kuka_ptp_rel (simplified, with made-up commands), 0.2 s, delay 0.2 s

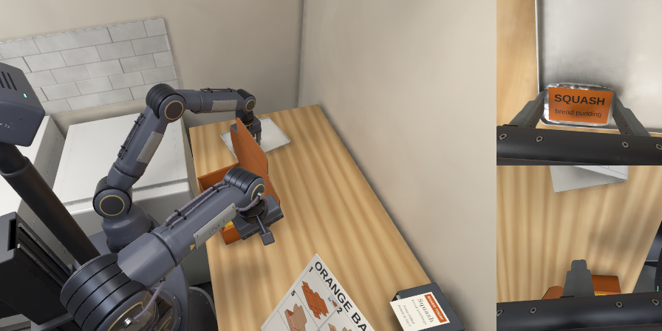R joints -32 4 -10 104 -23 70 -63, 404 -172 202, 21 1 -98, -98 0 -21, 0. L joints -6 46 -29 68 1 65 -102, 578 331 26, 0 0 -100, 100 4 0, 89. Torso joints 501. Base. Camera 209 -587 933, 26 65 -72, 90 -43 -6

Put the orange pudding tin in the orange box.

R: PTP_REL {A1 0.00, A2 -0.03, A3 0.00, A4 0.05, A5 -0.01, A6 -0.03, A7 0.01}
L: PTP_REL {A1 -0.39, A2 -0.79, A3 -0.06, A4 -0.59, A5 -0.29, A6 1.40, A7 0.17}
L: GRIP(85.4)
